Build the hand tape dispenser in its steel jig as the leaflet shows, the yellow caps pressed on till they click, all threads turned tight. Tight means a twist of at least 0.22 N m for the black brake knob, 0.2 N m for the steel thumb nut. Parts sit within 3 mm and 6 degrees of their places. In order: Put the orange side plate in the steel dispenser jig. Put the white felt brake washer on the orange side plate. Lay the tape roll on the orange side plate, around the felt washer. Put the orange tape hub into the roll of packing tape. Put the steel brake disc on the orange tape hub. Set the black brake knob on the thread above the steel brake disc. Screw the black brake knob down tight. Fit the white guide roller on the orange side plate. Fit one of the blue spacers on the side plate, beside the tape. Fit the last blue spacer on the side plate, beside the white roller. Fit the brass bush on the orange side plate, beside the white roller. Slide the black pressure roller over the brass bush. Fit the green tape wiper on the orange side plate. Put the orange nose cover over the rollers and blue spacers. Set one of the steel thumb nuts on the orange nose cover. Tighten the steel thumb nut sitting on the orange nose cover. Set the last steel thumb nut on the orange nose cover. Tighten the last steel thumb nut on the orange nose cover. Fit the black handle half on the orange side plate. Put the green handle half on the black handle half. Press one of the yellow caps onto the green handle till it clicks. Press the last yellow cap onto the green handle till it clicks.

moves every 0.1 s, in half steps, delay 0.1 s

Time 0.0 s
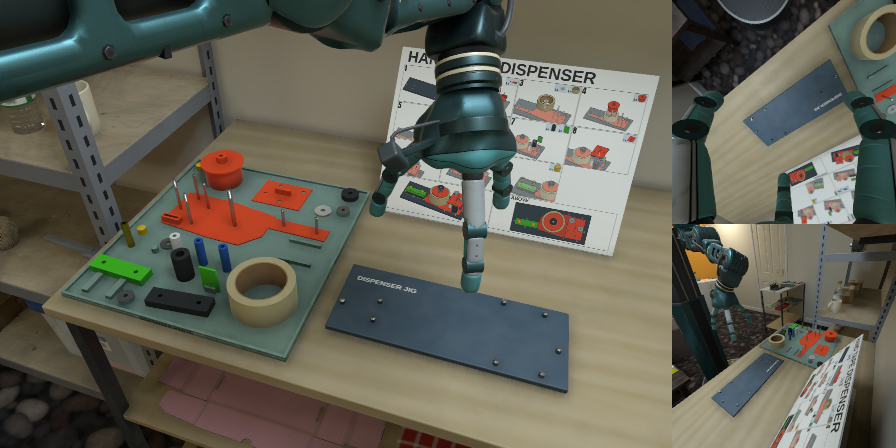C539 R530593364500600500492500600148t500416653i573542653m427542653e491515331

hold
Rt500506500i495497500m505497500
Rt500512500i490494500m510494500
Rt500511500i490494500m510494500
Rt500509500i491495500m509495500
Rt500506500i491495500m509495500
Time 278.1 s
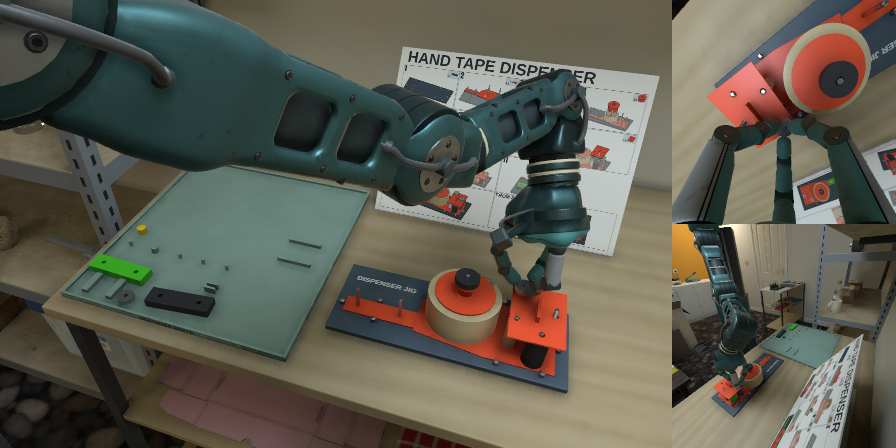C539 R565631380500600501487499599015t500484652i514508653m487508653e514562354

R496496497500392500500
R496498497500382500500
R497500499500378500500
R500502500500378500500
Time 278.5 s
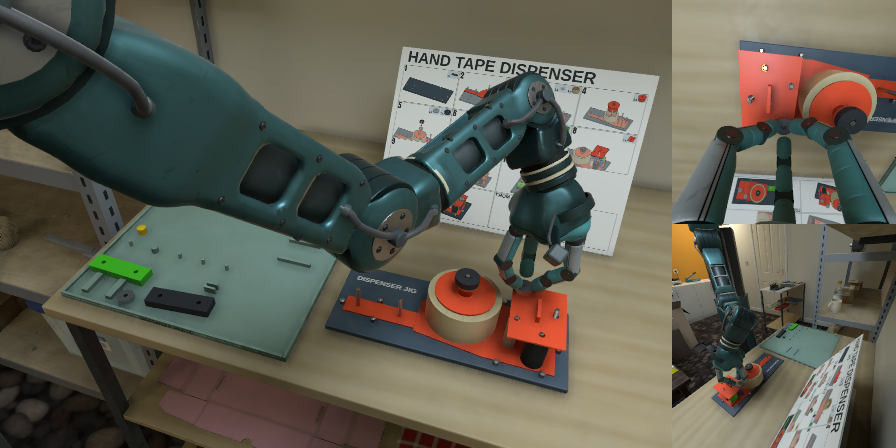C539 R565630380499600500421499561014t500485653i514508653m487508653e504576348

R501502497502380499500
R499502498502380499500
R499506498501410497500
R502514499501460497500
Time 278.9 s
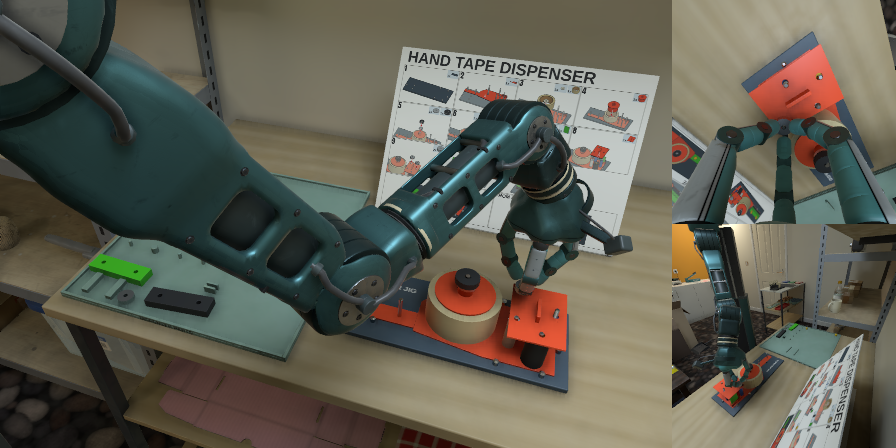C539 R565630380500600500402500479014t500485653i514508653m487508653e498586337

R500518500501522502500
R500510500501578502500
R500510500501610502500i499500499
R500510500498622501500
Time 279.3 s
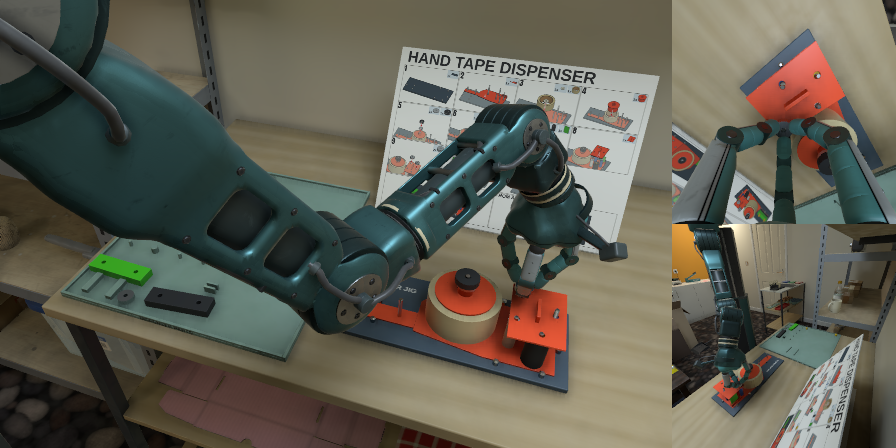C539 R565632380500600501400500504014t500485653i514508653m487507652e498585338

R500510500498626501500m499501501
R500508500498626501500
R500508500498620501500t500499499
R502508499496612502500
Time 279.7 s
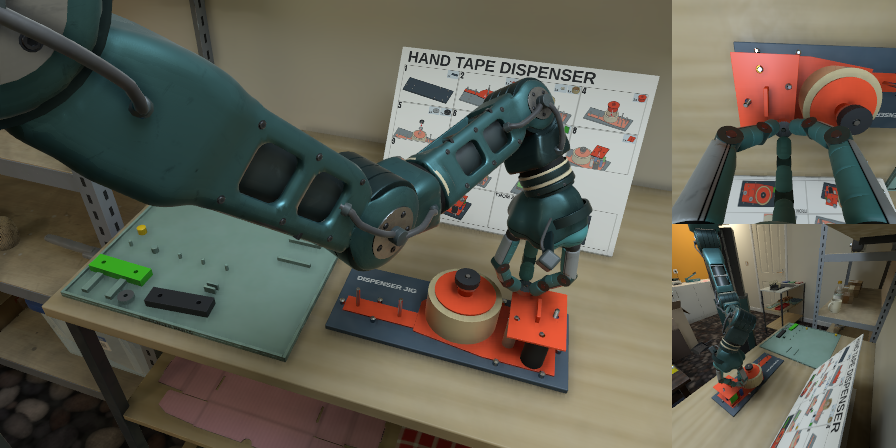C539 R565632380500600502441499581014t500485653i514508652m488507652e505576348

R501504497496592502500i498499500m498501501
R501494497496554502500t500499500i499500500
R501488497498502501500t500503499i495497498m504498499
R499490498500442500500t500506498i493496496m507496496
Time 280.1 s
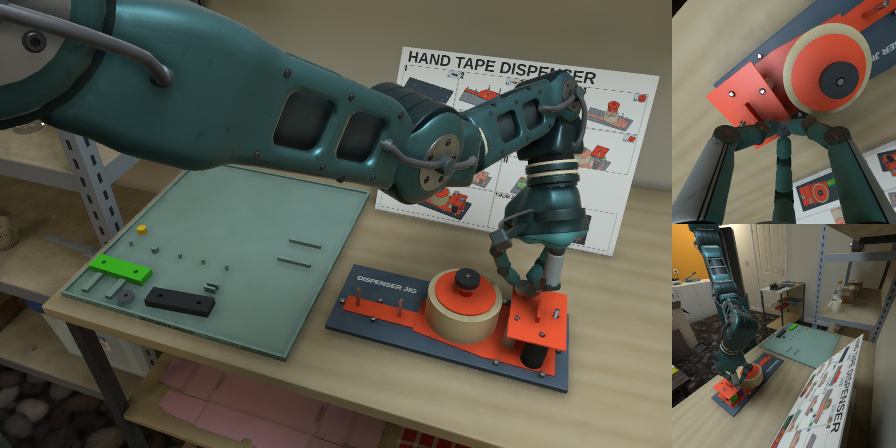C539 R565631380500600501488500599015t500484652i513508652m487508652e514562355

R496496497500402500500i493496496m508495496
R496498497498384501500t500498502i503502502m497502502
R497500499499380498500t500496502m494503503
R499502498499380498500
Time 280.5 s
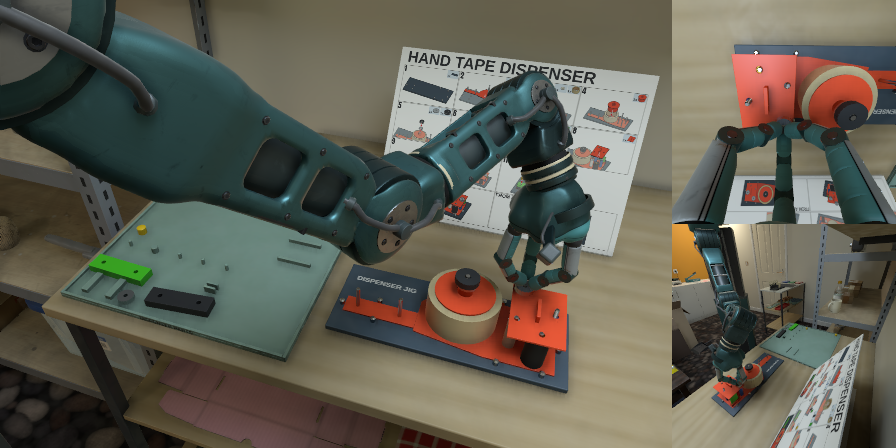C539 R565630380499600500426499568006t500487652i510506651m491505651e506575349

R501500497500380500500
R501500497500380500500
R501504497502394499500
R500512500502438499500
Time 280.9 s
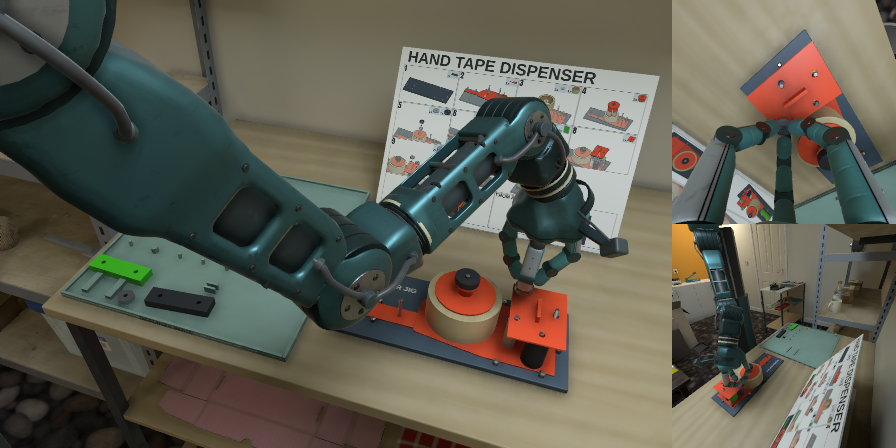C539 R565630380500600499401500486013t500485652i513507653m487508652e498585338

R500518500502494499500
R500514500500556500500
R498510501499600503500
R498510501499620503500
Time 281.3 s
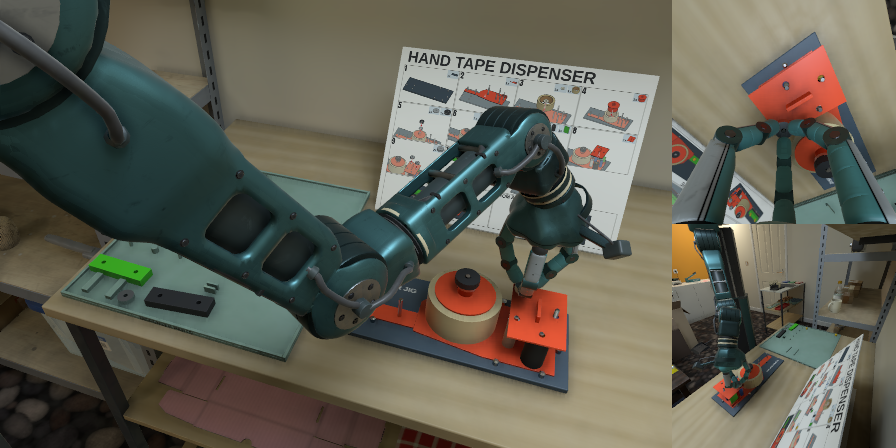C539 R565632380500600500400500496013t500485652i513507652m487508652e497586337

R500510500498624501500
R501510502497624499500
R501508502497622499500i501501501
R501508502498616501500
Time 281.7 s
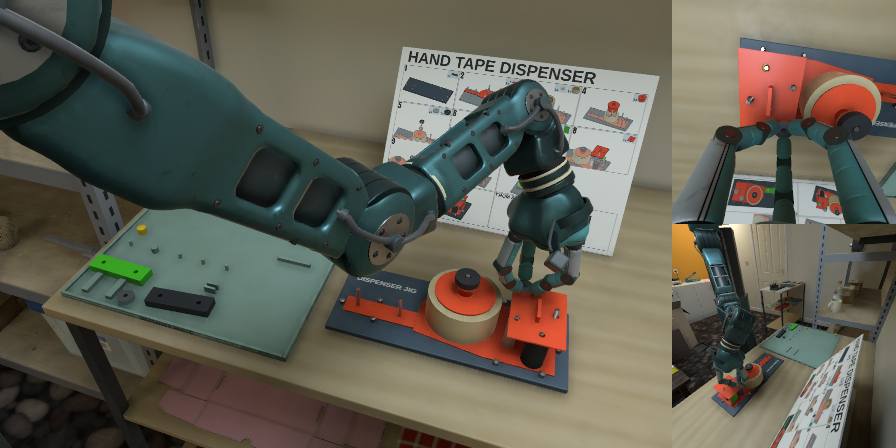C539 R565632380500600501434499575013t500485652i513507652m487508652e504577347

R500508500498606501500
R502498499497570499500m500500501
R502490499498524501500
R500490500498464501500
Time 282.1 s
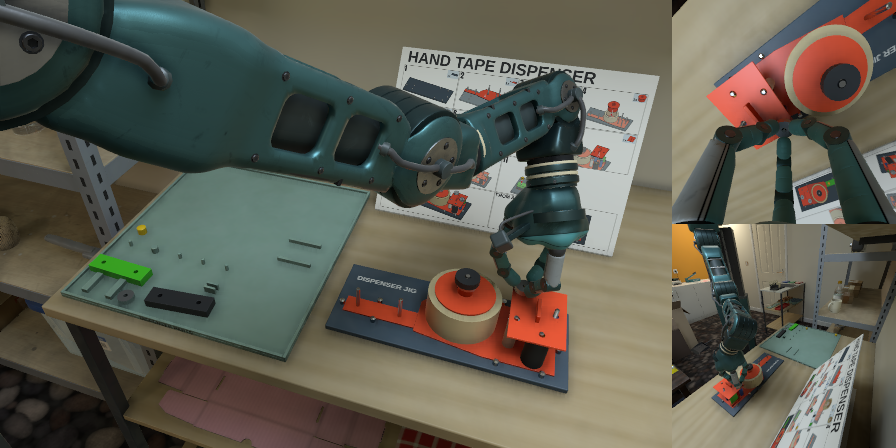C539 R565631380500600501488499599014t500485652i514508653m487508653e514563354

R497494499498416501500
R496498497500390500500
R498498496500382500500m500500499
R498500496499380498500i499500499
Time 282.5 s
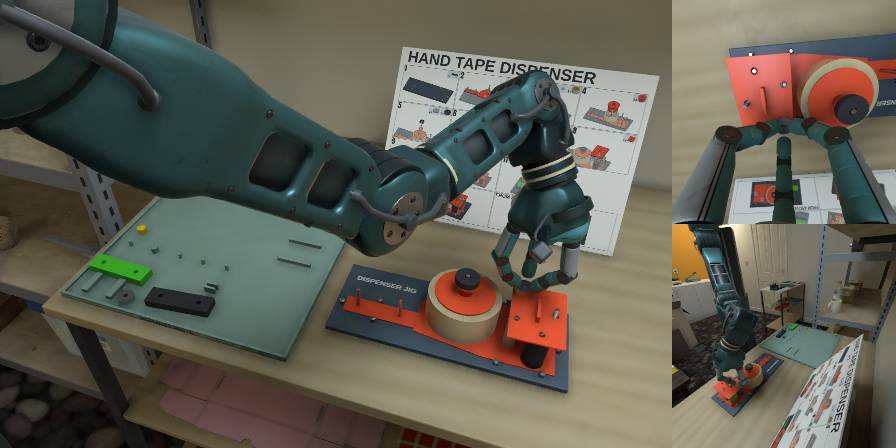C539 R565630380499600501433499574014t500485652i514508653m487508653e507573350

R499502498499378498500
R499502498500378500500
R501500497500382500500
R502498499502420499500
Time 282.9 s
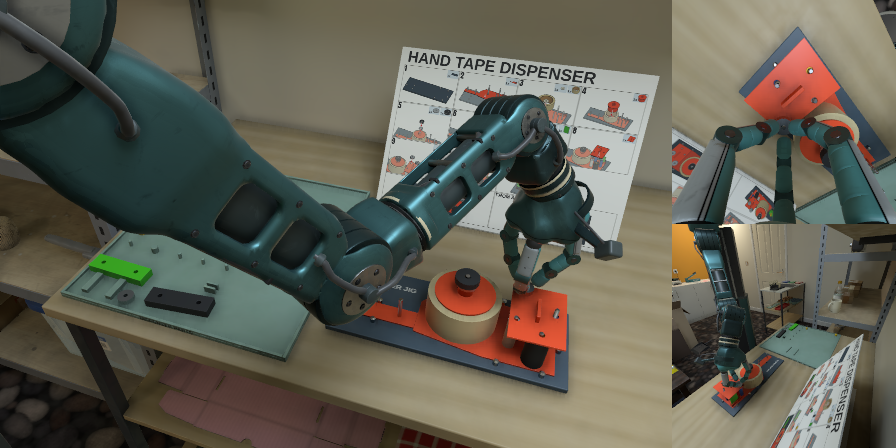C539 R565630380499600499401499483014t500485652i513508652m487508652e497586337

R502500499502468499500
hold
R500502500500500500500
R500500500
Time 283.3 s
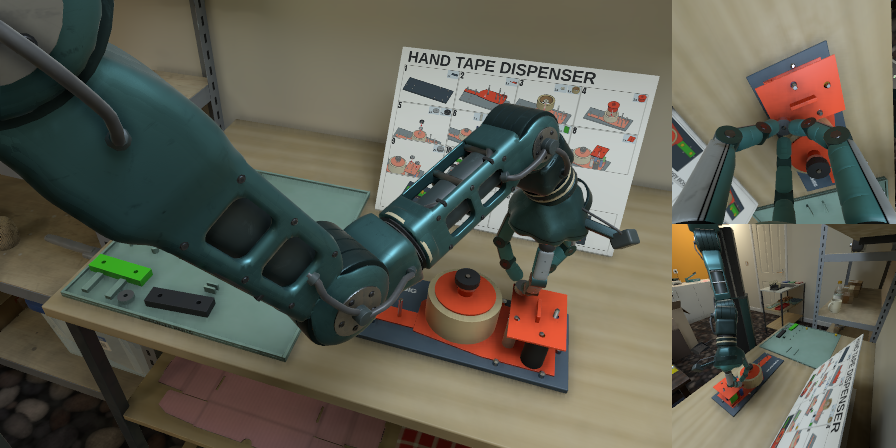C539 R565630380500600500405500469014t500485652i513508652m487508652e497587335

hold
R499508498
R500516500501504502500
R500516500501540502500
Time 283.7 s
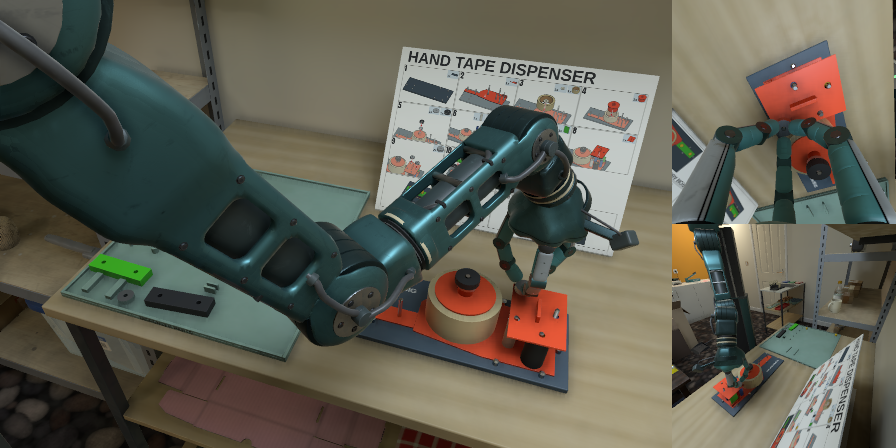C539 R565631380500600500405500470014t500485652i513508652m487508652e497587335

R500508500500586500500
R500508500498614501500i500500501m500500501
R500508500498622501500
R500508500498622501500
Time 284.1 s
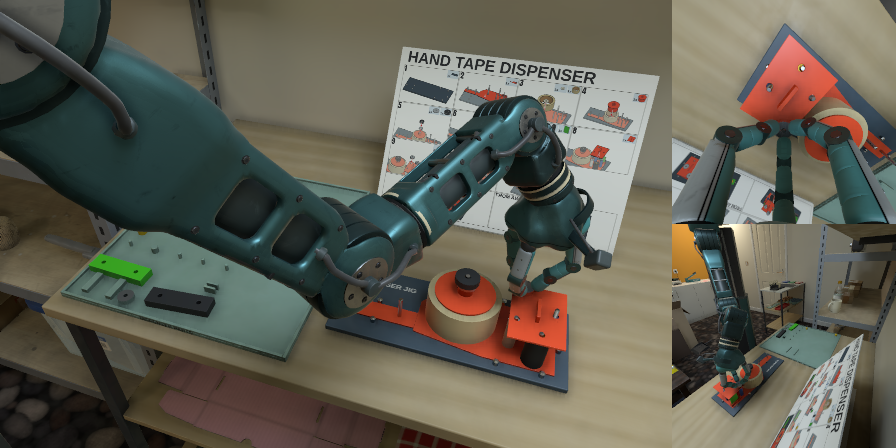C539 R565632380499600501405499531013t500485652i513508652m487507652e499583340

R500508500498622501500
R500508500496618502500t500500501
R500508500496612502500m499501501
R501502497496584502500
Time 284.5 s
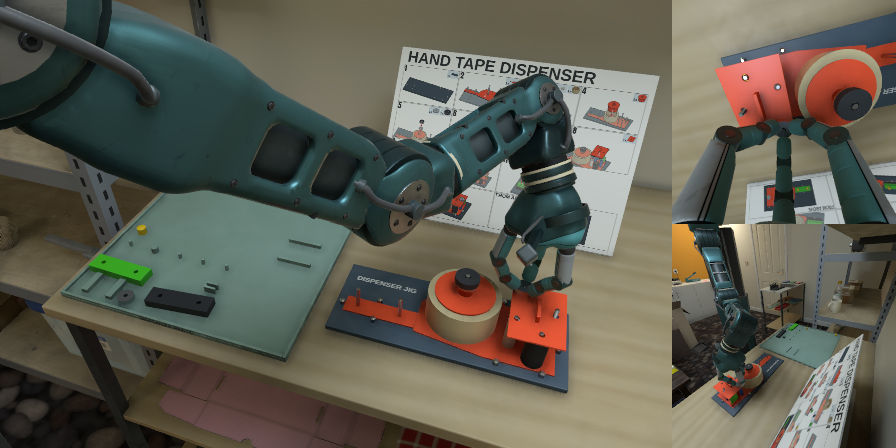C539 R565632380500600501462499593013t500485652i513508653m487507652e508571351

R501492497498542501500
R500490500498488501500t500499500
R498492501500432500500
R497496499500396500500
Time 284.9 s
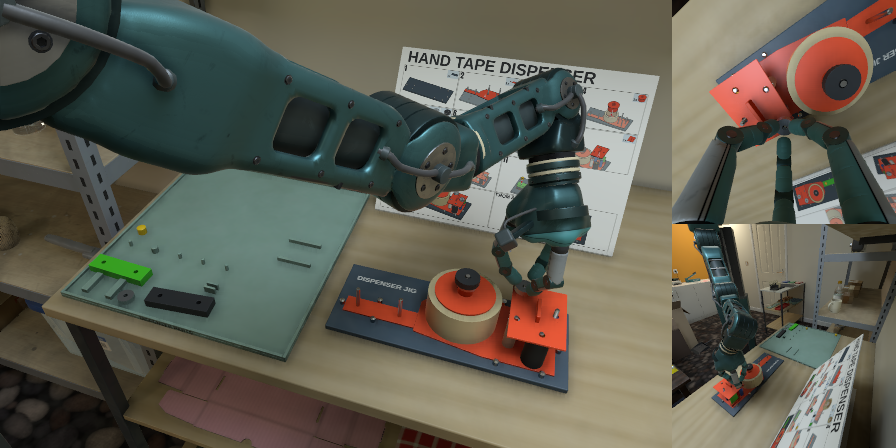C539 R565631380500600500476500597014t500485653i513508653m486508653e513564354

R496498497500382500500
R499500498500380500500
R499502498500380500500
R501502497500380500500
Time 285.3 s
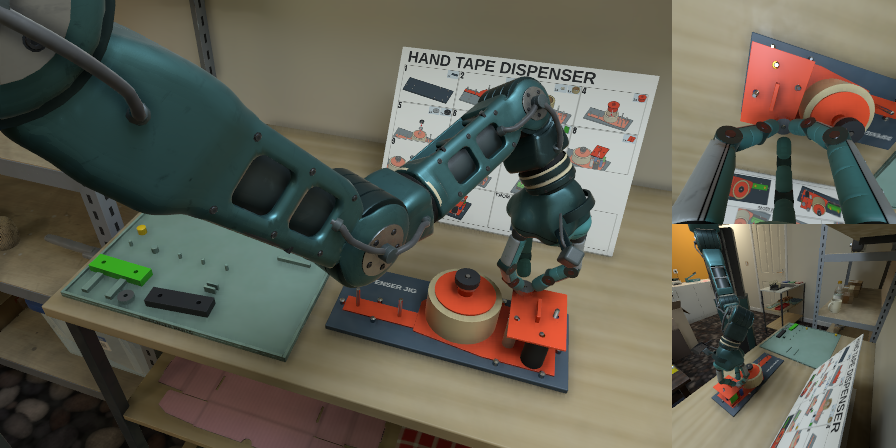C539 R565630380499600500411499546014t500484653i513508653m486508653e502579345

R499500498502378499500
R501504497501402497500
R502514499501448497500
R500518500501506502500
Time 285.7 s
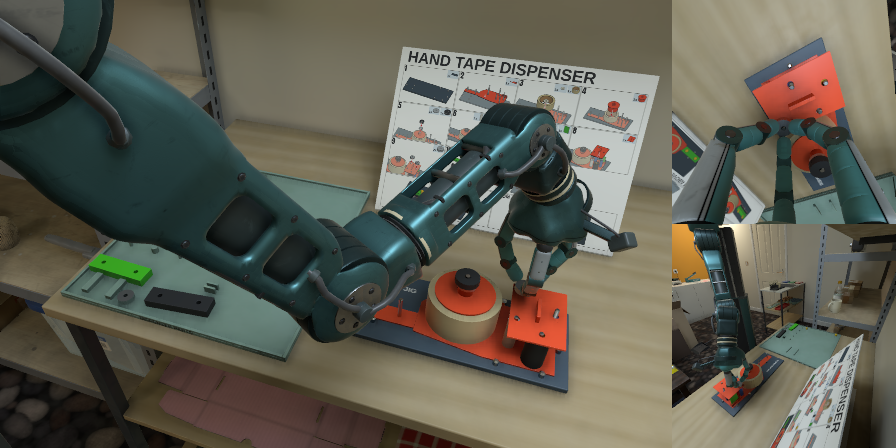C539 R565631380500600499404500471014t500484653i513508653m486508653e497586336

R498512501501568502500
R498510501501608502500
R500510500498622501500i500500499
R500508500498624501500t500501499
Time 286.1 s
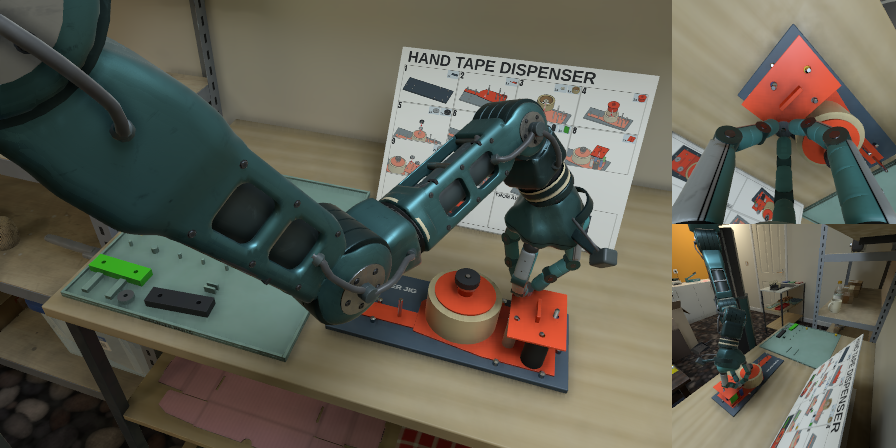C539 R565632380500600501403499522014t500484653i513508653m487507652e498584339

R500508500498624501500
R500508500498620501500
R502508499496614502500
R501504497496600502500t500502500
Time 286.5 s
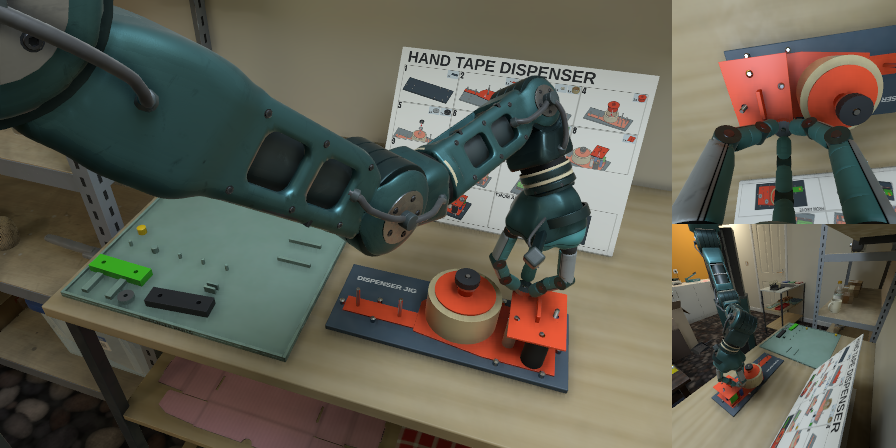C539 R565632380500600502454498589014t500484652i514508652m488507652e507573350

R500496496496562502500
R499488498496512502500i499499500m498501501
R500488500498454501500
R497494499500408500500
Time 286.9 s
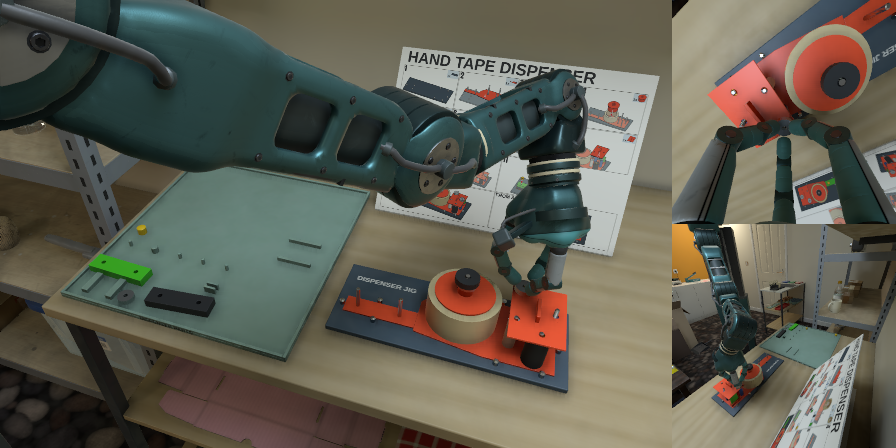C539 R565631380500600500482500598014t500486652i513508652m486508653e514563354

R496498497500386500500t500499500m500500499
R498500496499380498500
R499502498500380500500m501500500
R499502498500380500500
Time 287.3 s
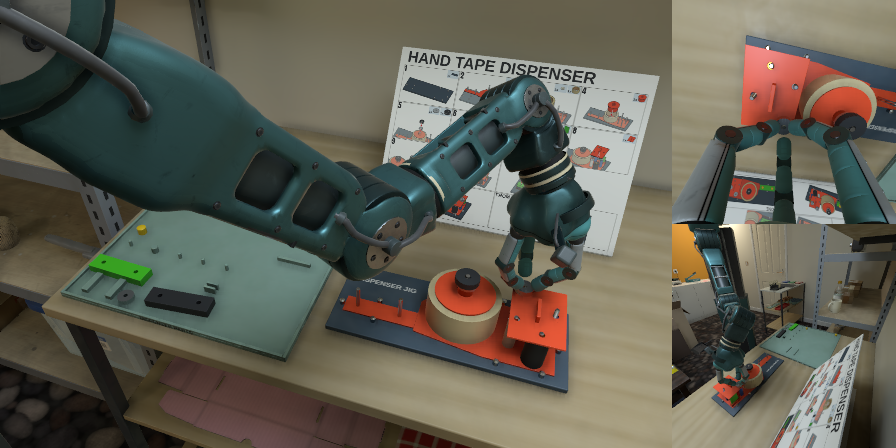C539 R565630380499600500415499553014t500485652i513507652m486508652e503578346

R501500497502380499500
R501502497502388499500
R500510500501430497500
R500518500502482499500
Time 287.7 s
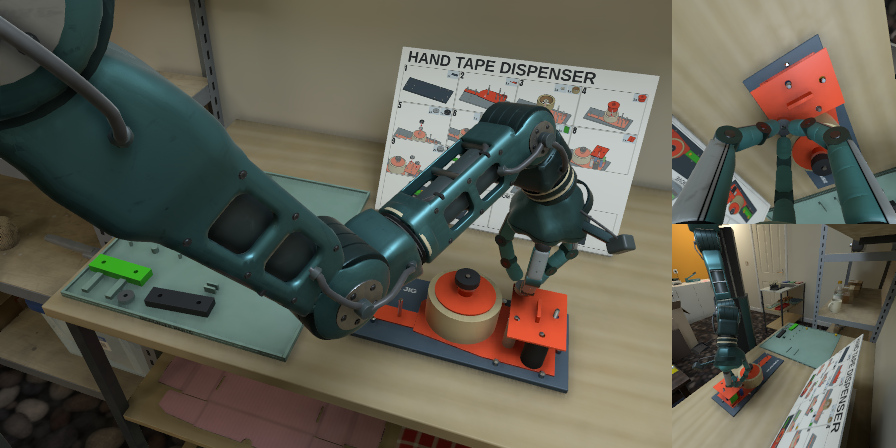C539 R565630380500600500403500474013t500485652i513507652m487508653e497586337

R499516498501544502500
R499508498499594503500
R500508500498618501500i501500501
R500508500498624501500
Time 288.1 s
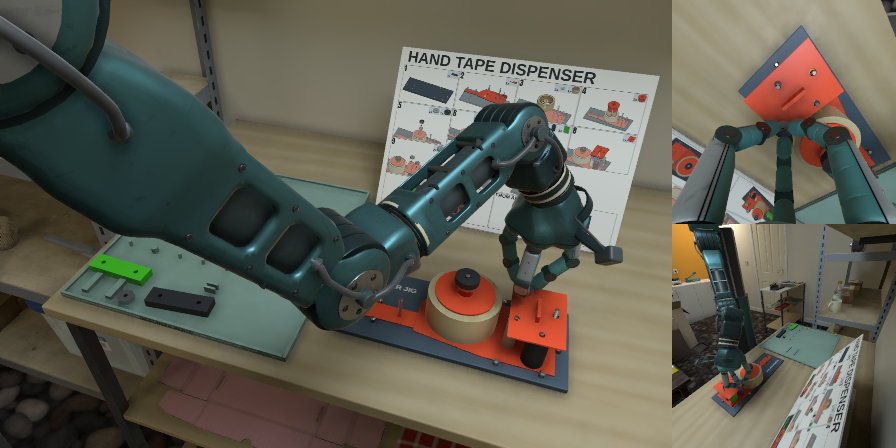C539 R565632380499600501401499513013t500485652i513507652m487508652e498585338

R500508500498624501500t500500501
R500508500498622501500
R500508500496618502500
R500508500496610502500
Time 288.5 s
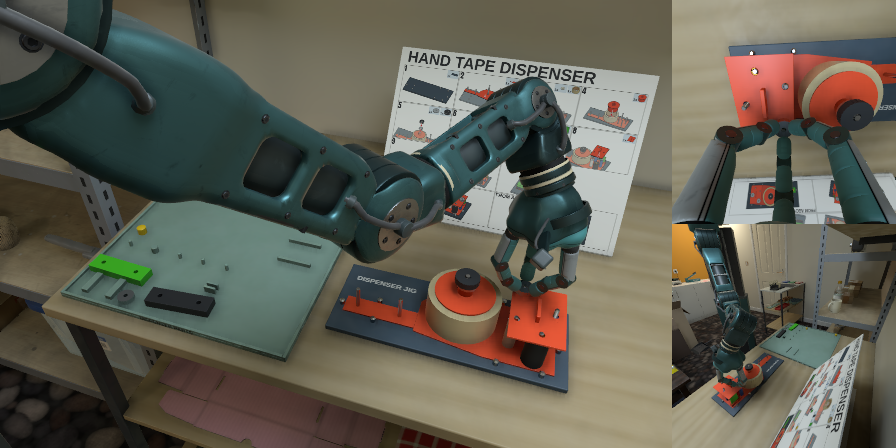C539 R565632380500600502447499585013t500485652i513508652m487508652e506574349

R499500498496578500500
R499492498498534501500
R499490498498476501500
R499492498500424500500
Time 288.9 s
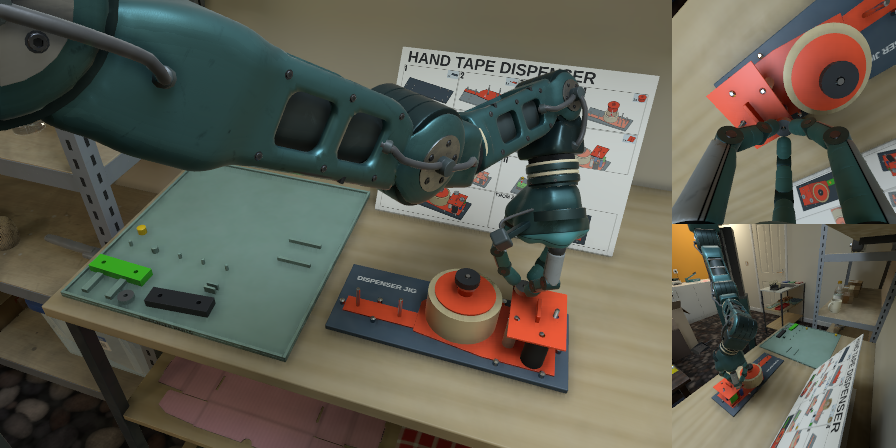C539 R565631380500600501486499599014t500485653i514508653m487508653e514562354

R496496497500394500500
R496498497500382500500
R499500498500378500500
R501502497500378500500
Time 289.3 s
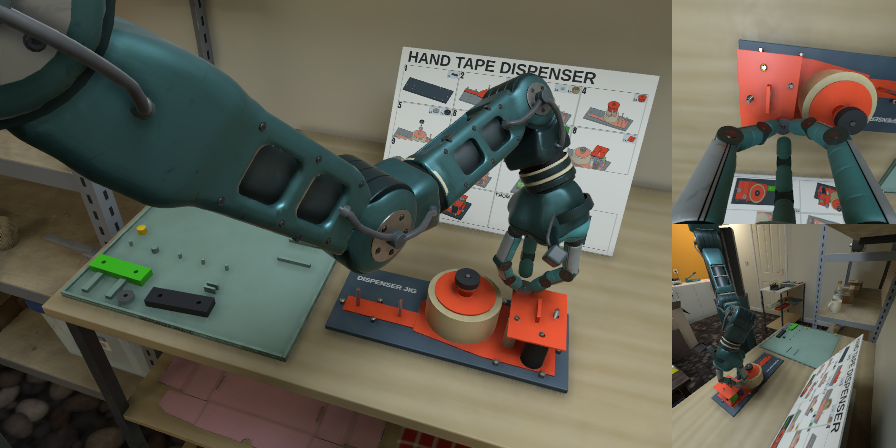C539 R565630380499600501420499561014t500485653i514508653m487508653e504576347

R501502497499380498500
R499500498501380497500
R500498500502410499500
R502500499502458499500
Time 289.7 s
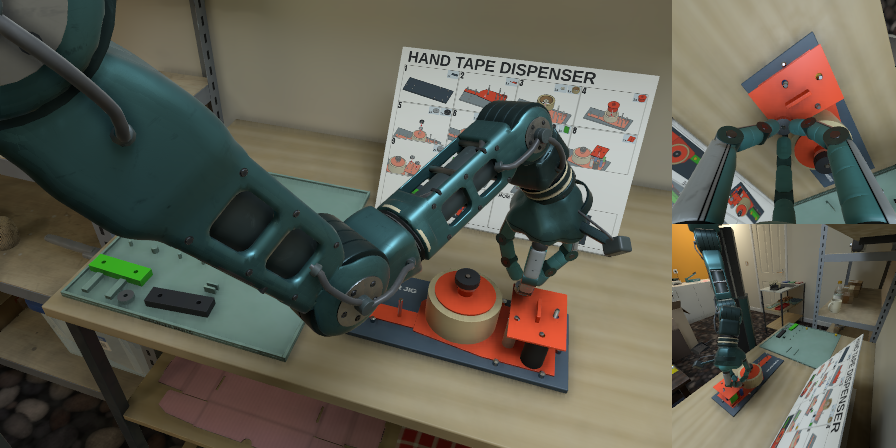C539 R565630380500600500402500479014t500485653i514508653m487508653e497586337

hold
hold
R500502500
R499510498
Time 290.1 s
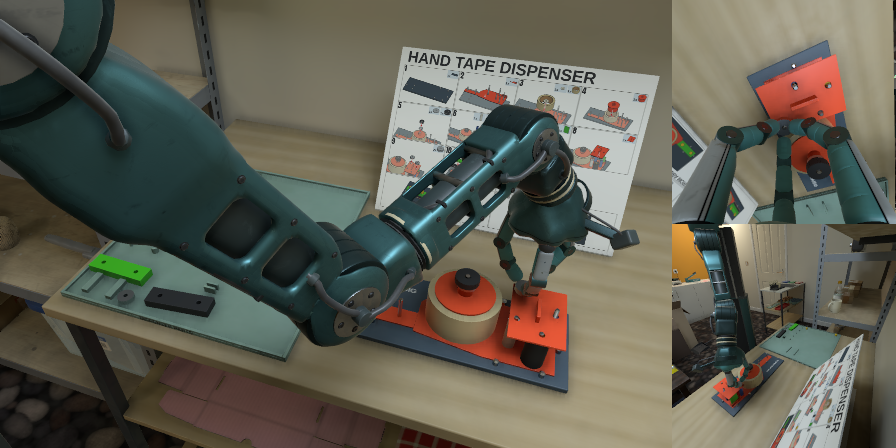C539 R565630380500600500405500469014t500485653i514508653m487508653e497587335

R499516498500508500500
R499514498498550501500
R500510500499594503500t500500499
R501510502498616501500
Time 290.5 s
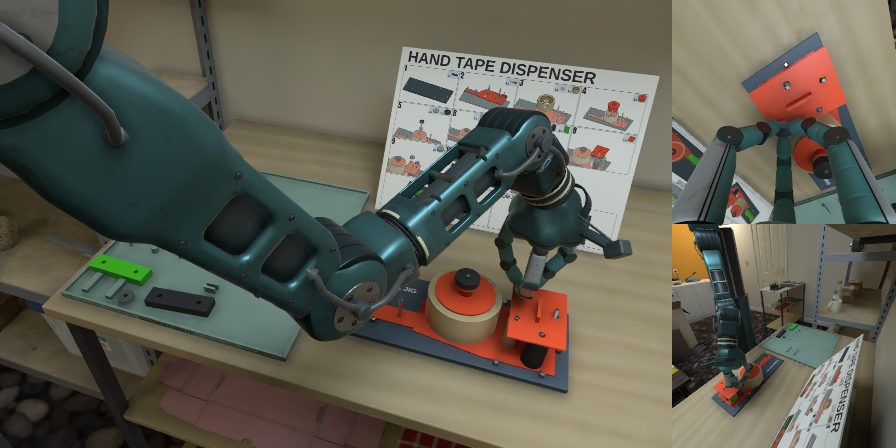C539 R565632380500600501400500492014t500485653i514508653m487507652e497586336

R500510500498622501500
R502508499498624501500
R502508499498622501500
R502508499496614500500i499500499m498501501
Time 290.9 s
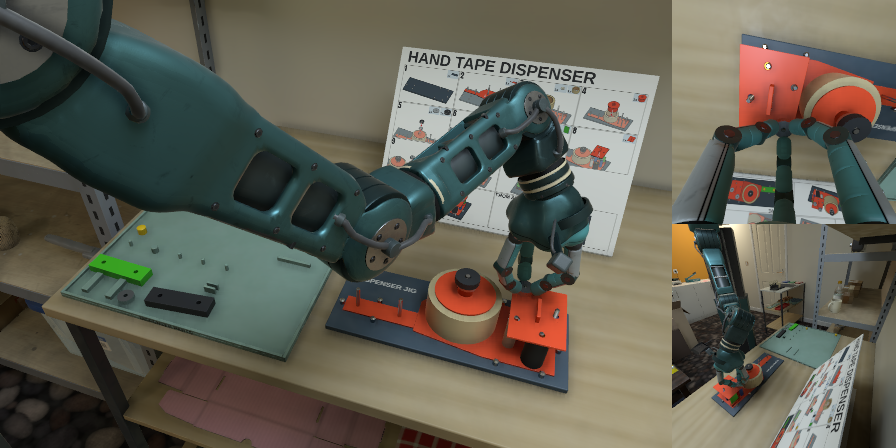C539 R565632380500600502431498572014t500484652i514508653m488507652e503578346

R502508499496604502500
R501502497496578502500m498501502
R498492496498540501500
R499488498498486501500t500501501m498501502
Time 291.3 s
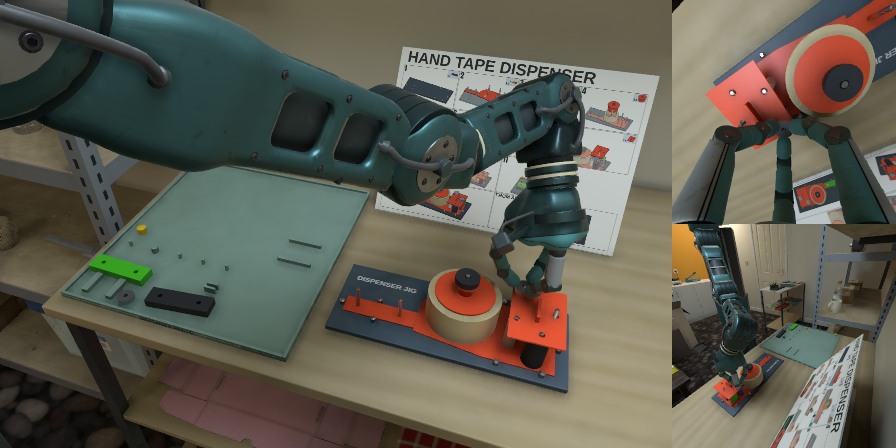C539 R565632380500600500488500599015t500485652i514508652m486508653e514562354

R499492498501432502500t500500501m500500499
R497496499500396500500
R497498499500382500500m501499499
R497500499500380500500
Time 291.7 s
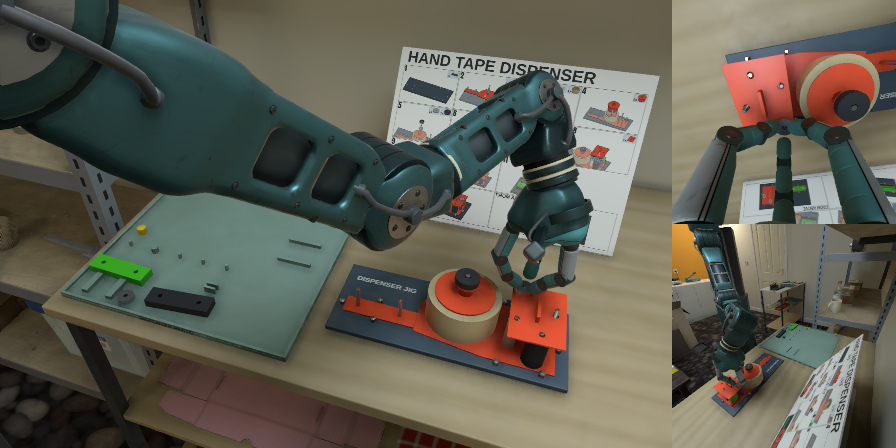C539 R565630380499600501431499572014t500485653i513508652m486508652e505575348

R499502498500380500500
R501502497499380498500
R501500497502380499500
R501504497502402499500
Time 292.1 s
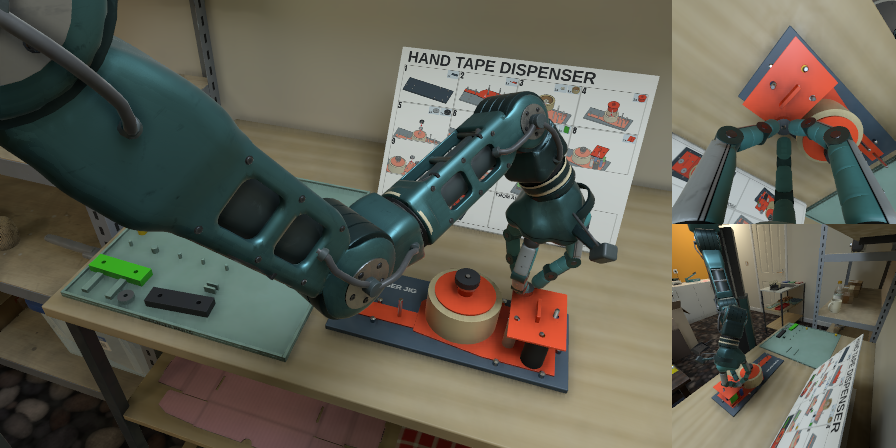C539 R565631380499600499400499503014t500485653i513508652m487508652e499584340

R500514500502448499500
R500518500500506500500
R500512500501566502500
R500510500501606502500
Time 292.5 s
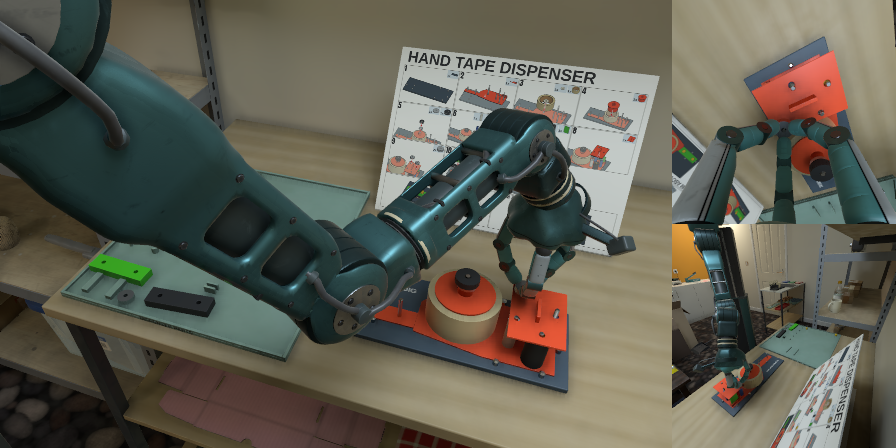C539 R565632380500600500402500481014t500485653i513508652m487508652e497586336

R500510500498622501500
R500508500498626501500i500500501
R500508500498624501500
R500508500496620502500t500500499
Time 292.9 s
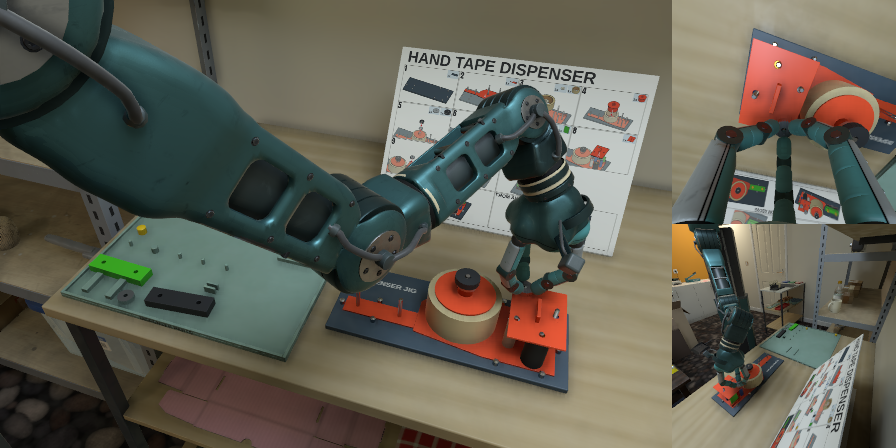C539 R565632380500600502422499562013t500485653i513508652m487507652e502580345

R499508498496610502500
R499508498496598502500m499501501
R499498498496564502500
R499490498498522501500
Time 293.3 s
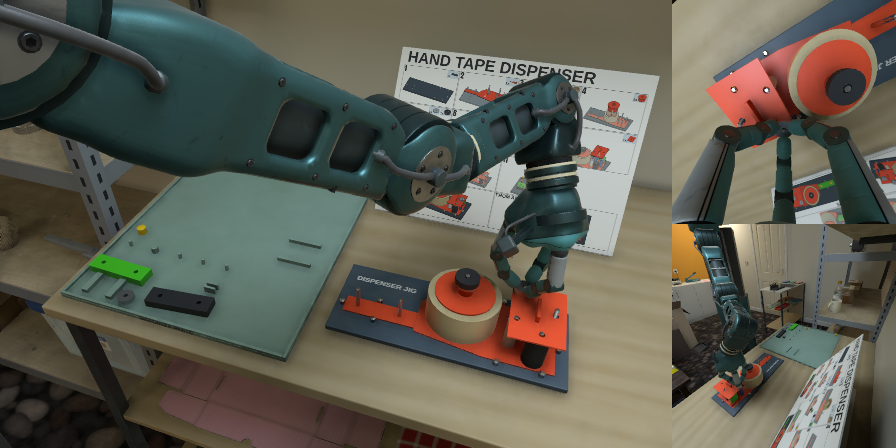C539 R565632380500600501487499599014t500485652i513508653m487508652e514562355

R499490498500464500500t500500501
R499494498500416500500
R496496497499390498500
R497498499499382498500
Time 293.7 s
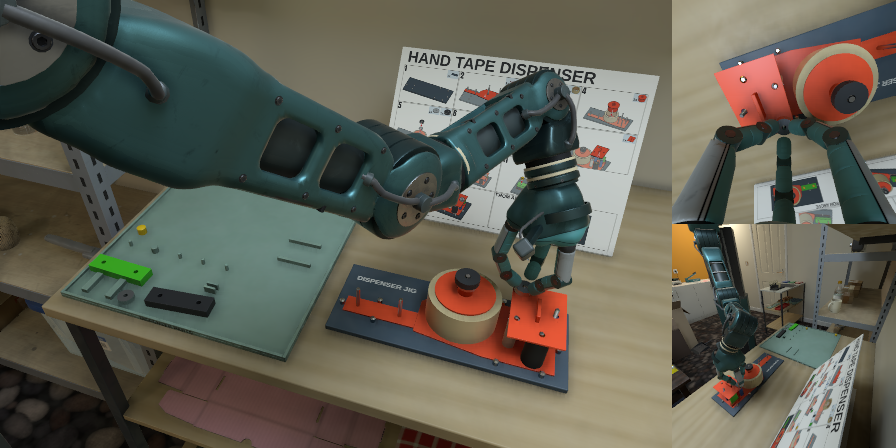C539 R565631380499600501450499587014t500485653i513508653m486508653e509569351

R499500498499378498500
R501502497500378500500
R501502497500380500500
R501500497500384500500
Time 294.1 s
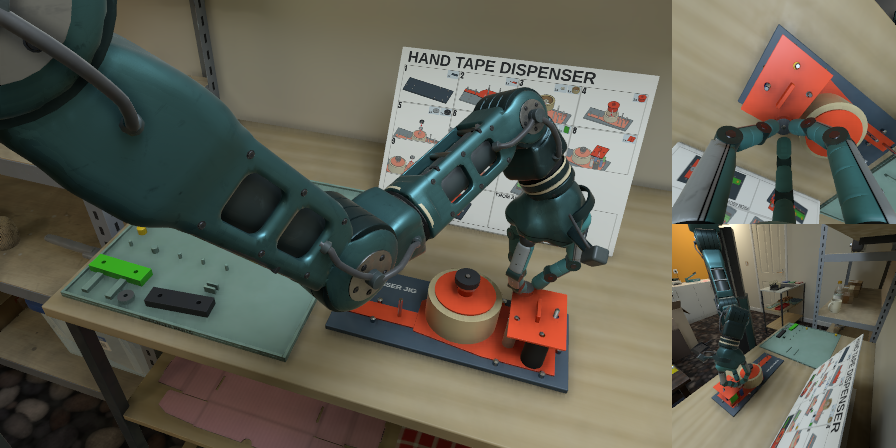C539 R565631380499600500401499516014t500485653i513508653m486508653e499583342

R499506498501420497500
R499516498
R500518500501532502500
R500510500501588502500
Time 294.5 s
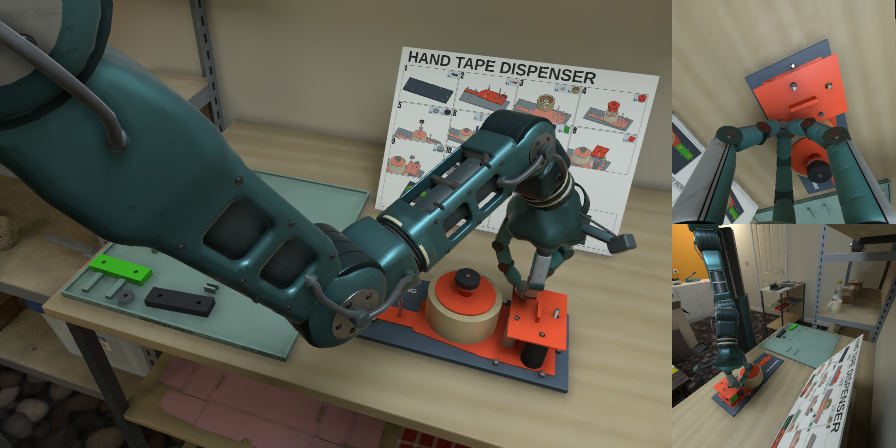C539 R565632380500600500402500479014t500485653i513508653m487508652e497586336

R500510500498616501500
R502510499498622501500i500500499
R502510499498624501500
R502508499498624501500
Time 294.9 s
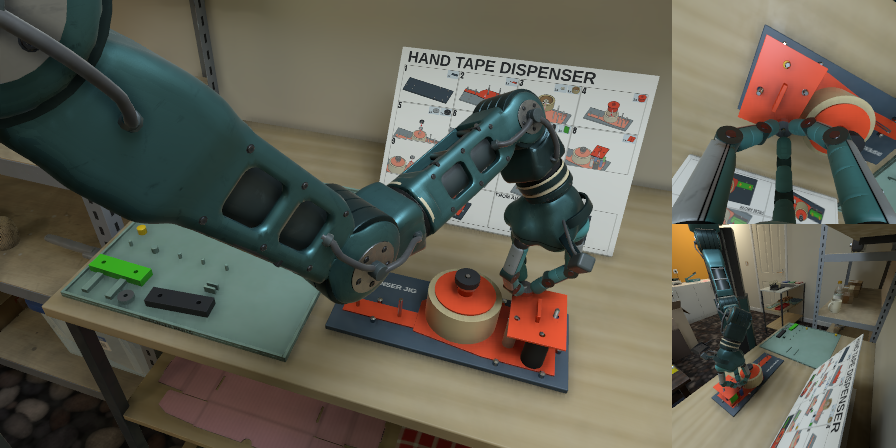C539 R565632380500600501414499551014t500485653i513508653m487508652e500581343

R502508499496616502500
R501508497496606502500
R499504498496586502500
R499494498498548501500t500499500m501500500
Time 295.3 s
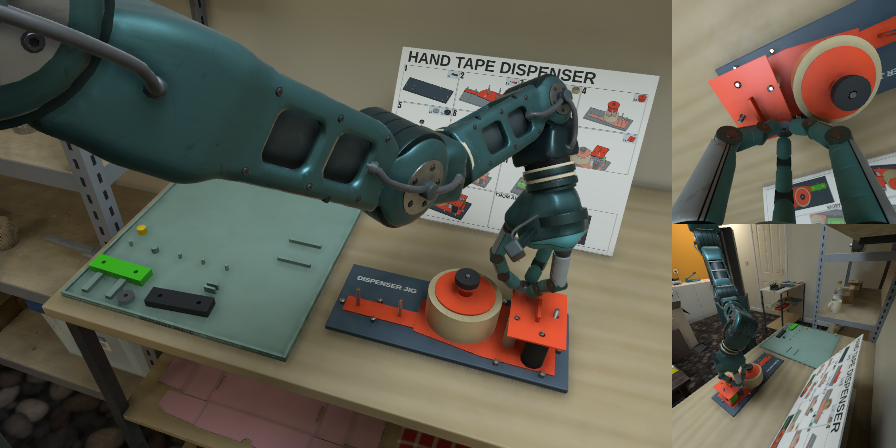C539 R565632380500600501476499597015t500485652i514508652m486508653e511567353

R499488498498500501500i498499500
R499490498498444501500i499499500
R497494499500402500500
R496498497500384500500
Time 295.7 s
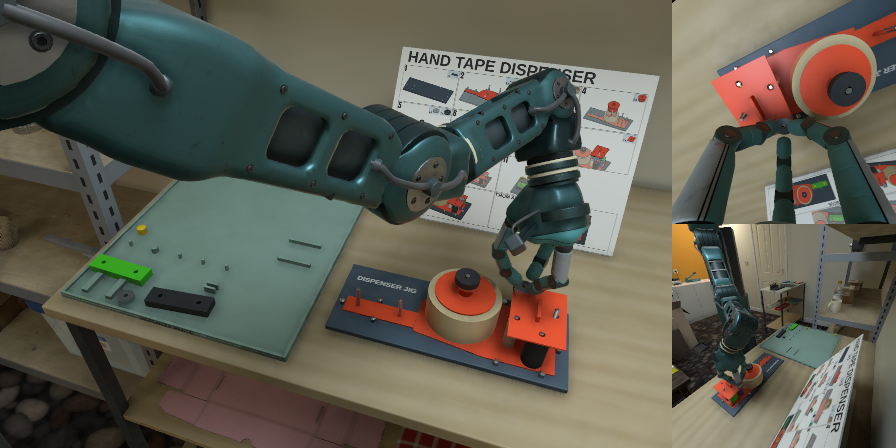C539 R565631380499600501452499588014t500484652i513507652m487508653e508571351

R498500496500380500500
R499500498500380500500
R501502497499380498500
R501502497502380499500
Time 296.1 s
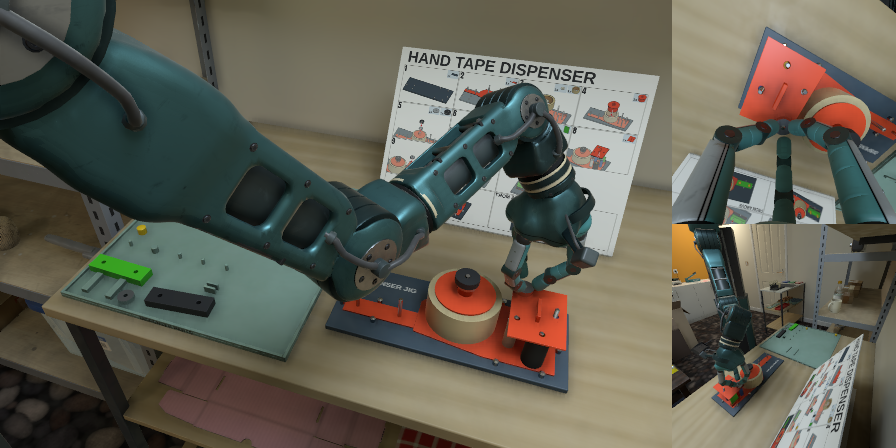C539 R565630380499600500404499529014t500484652i513507652m487508653e501581343

R501500497502394499500
R502498499501438497500
R500500500
hold
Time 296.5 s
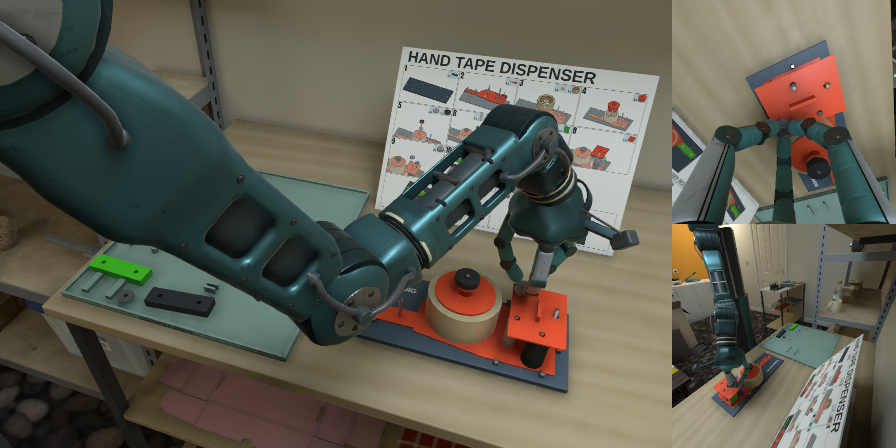C539 R565630380501600500405500469014t500484652i513507652m487508653e497587335

R500502500501500502500
hold
hold
R500508500
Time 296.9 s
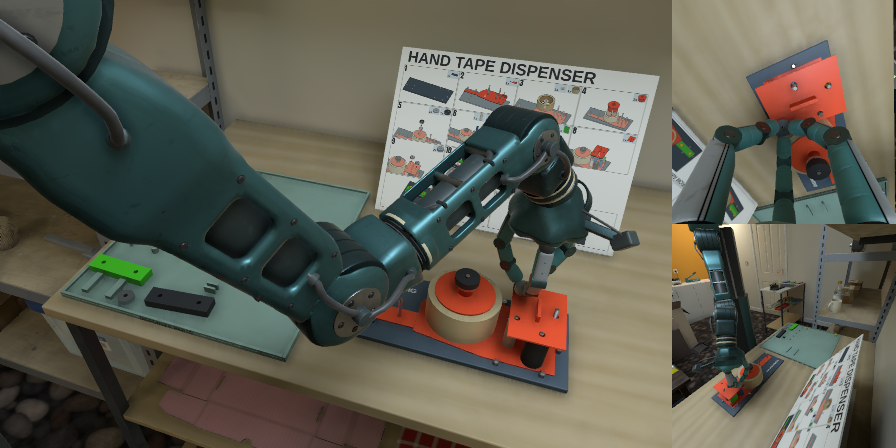C539 R565631380500600500405500469014t500484652i513507652m487508653e497587335

R498518501500508500500
R498516501500550500500
R499510498498594501500
R502510499498618501500t500501500m498501501
